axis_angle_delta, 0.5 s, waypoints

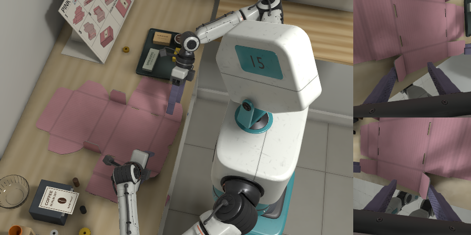R 362 -230 892, 4 57 -82, -4 -82 -57, 77. L 375 31 891, -3 -57 -82, -4 -82 57, 76. Base. Camera 83 718 2399, 14 -51 -85, -95 -30 2

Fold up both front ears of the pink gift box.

right position: 0.3 6.5 0.3; rotation: 1.00 -0.04 0.00 7.4; gripper: 7.7
left position: -0.4 -6.5 0.3; rotation: -1.00 0.05 0.00 7.6; gripper: 7.6
base: 0.0 0.0 0.0
